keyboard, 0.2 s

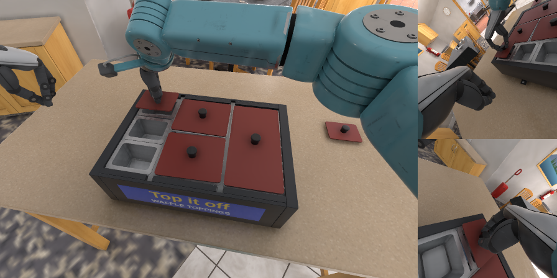R -133 315 406, 0 100 0, -36 0 93, 11, tips 16 33 123, 21 60 125, 4 58 125. L -350 272 335, 0 100 0, -57 0 -82, 0, tips 10 -45 122, 22 -48 125, 4 -54 127. Base. Head 0 50. Camera 457, 0 77 64, 100 0 0

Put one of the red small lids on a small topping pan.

R> d1 f5 s1 k1 q1 j1 x11
